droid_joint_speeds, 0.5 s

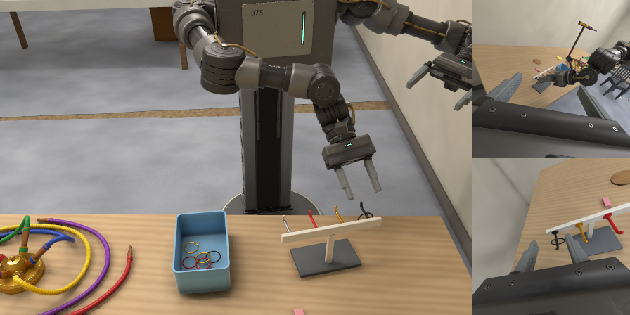R joints 89 -7 -99 79 -58 -50 -16, 659 107 162, 79 18 -58, 10 -98 -17, 54. L joints 33 67 -11 118 -46 15 -94, 533 298 327, 54 -80 -24, -80 -58 12, 110. Torso joints 718. Camera 1360 -221 786, -81 5 -58, 9 99 -5

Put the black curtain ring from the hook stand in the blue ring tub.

[-0.12, -0.04, -0.23, -0.27, 0.46, 0.10, -0.29, 0.51, -0.01, 0.00, 0.00, 0.00, 0.00, 0.00, 0.00, 0.00, 0.000]
